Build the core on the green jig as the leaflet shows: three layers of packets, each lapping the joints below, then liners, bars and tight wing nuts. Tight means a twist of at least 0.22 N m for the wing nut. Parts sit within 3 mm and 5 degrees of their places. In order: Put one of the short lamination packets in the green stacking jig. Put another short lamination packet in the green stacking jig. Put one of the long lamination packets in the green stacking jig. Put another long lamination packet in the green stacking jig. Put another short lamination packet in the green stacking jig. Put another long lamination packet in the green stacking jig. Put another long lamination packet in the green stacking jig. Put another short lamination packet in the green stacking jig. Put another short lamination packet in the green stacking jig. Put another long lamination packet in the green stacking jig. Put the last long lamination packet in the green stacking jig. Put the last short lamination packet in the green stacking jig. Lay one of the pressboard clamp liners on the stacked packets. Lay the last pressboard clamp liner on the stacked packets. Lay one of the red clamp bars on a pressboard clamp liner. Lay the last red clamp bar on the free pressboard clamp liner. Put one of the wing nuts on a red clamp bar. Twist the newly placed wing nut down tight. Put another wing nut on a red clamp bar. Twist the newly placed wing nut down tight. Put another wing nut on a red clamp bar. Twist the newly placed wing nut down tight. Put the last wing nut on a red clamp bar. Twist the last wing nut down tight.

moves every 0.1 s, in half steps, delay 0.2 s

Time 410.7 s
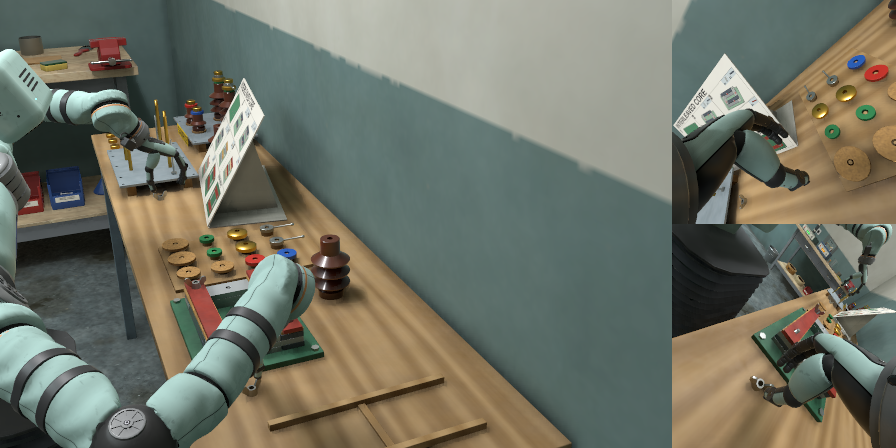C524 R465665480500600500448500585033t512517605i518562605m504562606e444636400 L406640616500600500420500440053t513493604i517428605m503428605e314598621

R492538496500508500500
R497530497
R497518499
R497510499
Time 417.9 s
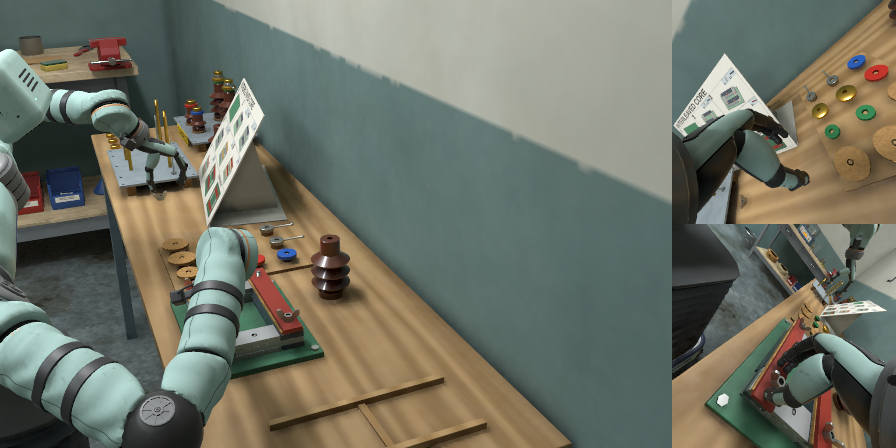C524 R448660500500600502462498592034t512516605i518563605m503562605e450638410 L406640616500600500420500440053t513493604i517428605m503428605e314598621

R475496525
R485496532
R503496535t501504499
R521498531t501505499
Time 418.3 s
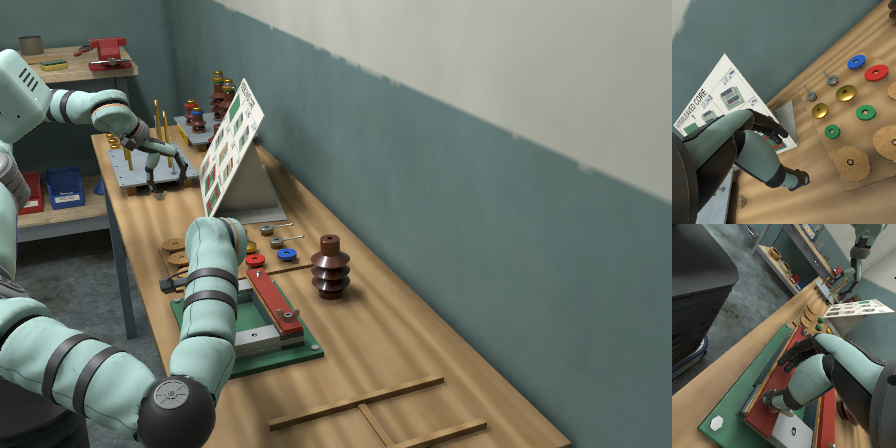C524 R443659504500600500462500593039t512511605i518563605m503563605e453637414 L406640616500600500420500440053t513493604i517428605m503428605e314598621

R532498519t499506499
R536498501t498505500
R534498483t497503500
R525498469t496501500
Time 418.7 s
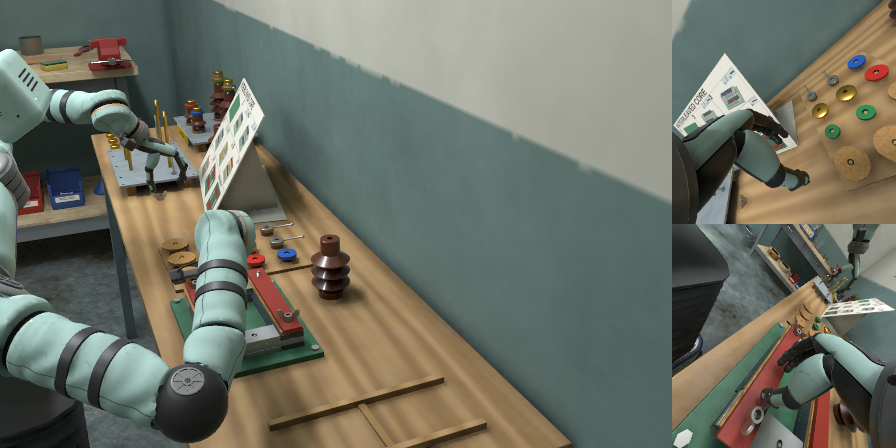C524 R447659510500600499462500593036t515515604i518563605m503563605e455637421 L406641616500600500420500440053t513493604i517428605m503428605e314598621

R512498460t496498500
R493500460t497495501
R476500466t498494501
R463498478t500493501
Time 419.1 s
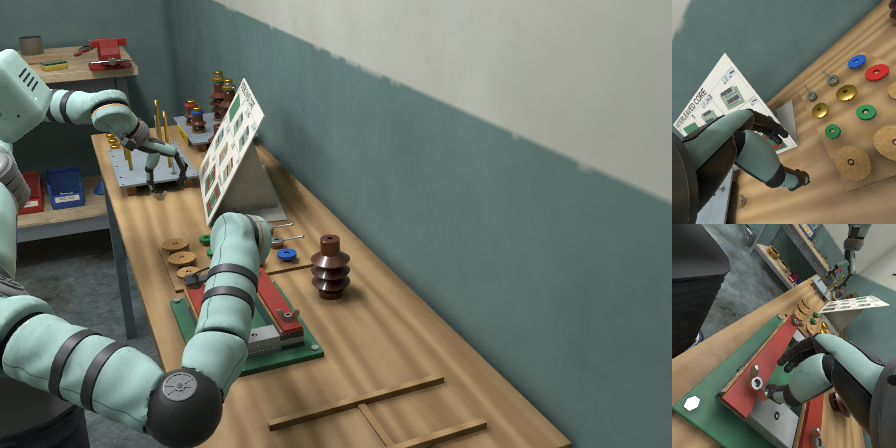C524 R452659505500600500462500593029t512521604i518563605m503563605e453637416 L406641616500600500420500440053t513493604i517428605m503428605e314598621

R459496497t502494501
R463498514t504496500e506510517
R471498528t506499500e513514534
R488496535t506502500
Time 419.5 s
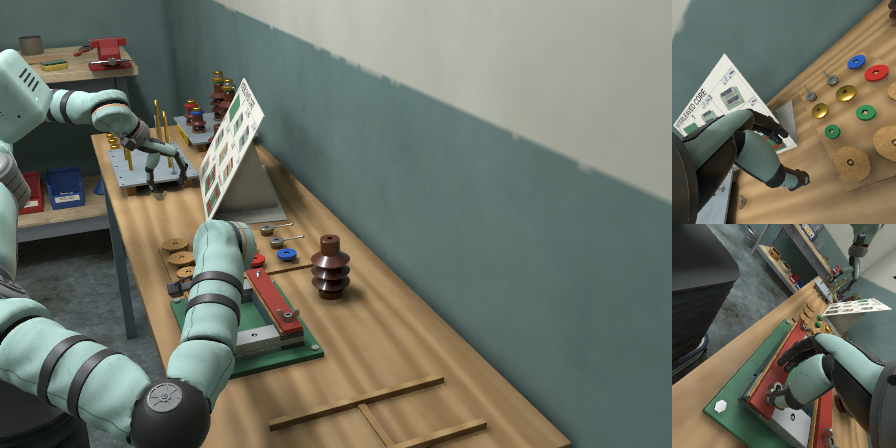C524 R446659501501600500462500593037t508513604i518563605m503563605e451636411 L406640616500600500420500440053t513493604i517428605m503428605e314598621

R506498538t505505500
R521498531t503507500
R531498517t500508500
R535498499t498508499
